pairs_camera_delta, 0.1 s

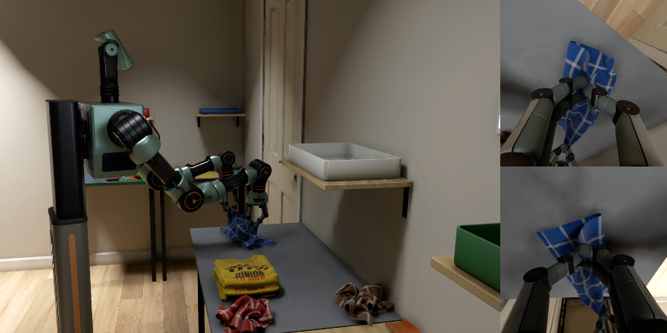R 19 233 1808, -8 94 32, -96 1 -28, 0, tips 0 -10 144, 12 1 145, -12 1 147. L -85 198 1993, 10 100 2, 76 -9 64, 0, tips 0 8 146, 12 -4 146, -12 -5 147. Base. Camera 1413, 1 -98 -18

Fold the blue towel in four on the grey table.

R: position x=-9 y=+3 z=-4 rotation rx=+1.1 ry=-1.8 rz=-1.4 thumb thumb_x=+0 thumb_y=+22 thumb_z=-13 index index_x=+0 index_y=-16 index_z=-9 middle middle_x=+0 middle_y=-19 middle_z=-11 | L: position x=-14 y=+3 z=-4 rotation rx=-1.8 ry=+2.9 rz=-2.0 thumb thumb_x=+0 thumb_y=-26 thumb_z=-15 index index_x=+0 index_y=+19 index_z=-10 middle middle_x=+0 middle_y=+21 middle_z=-11 | base forward=+0 left=+0 turn_left=+0.0
